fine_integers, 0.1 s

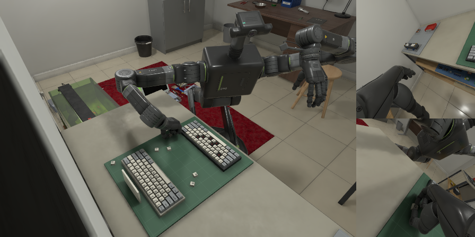R 369 -353 9, 0 0 -100, -62 78 0, 4, tips 17 33 107, 18 60 109, 6 43 74, -9 40 66, -21 39 59. L 458 172 243, 0 0 -100, -100 0 0, 96, tips 15 12 123, 21 -106 124, 4 -106 125, -13 -107 122, -28 -104 102. Base. Camera 1112 -401 754, -75 9 -65, 13 99 -2
36852,-35273,854,-10323,29648,-29,409,1715,3250,10680,1795,5972,10887,624,4347,7448,-945,3985,6600,-2134,3938,5920,45776,17188,24341,-22220,22176,-42,9600,1508,1199,12309,2109,-10566,12423,399,-10621,12530,-1253,-10690,12154,-2814,-10438,10221,0,0,0

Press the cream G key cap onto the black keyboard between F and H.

36872,-35258,902,-10255,29677,-31,347,1764,3196,10524,1848,5717,10635,621,4350,7306,-998,4034,6505,-2126,3938,5823,45800,17187,24315,-22214,22169,-42,9600,1508,1199,12309,2109,-10566,12423,399,-10621,12530,-1253,-10690,12154,-2814,-10438,10221,4,-6,0
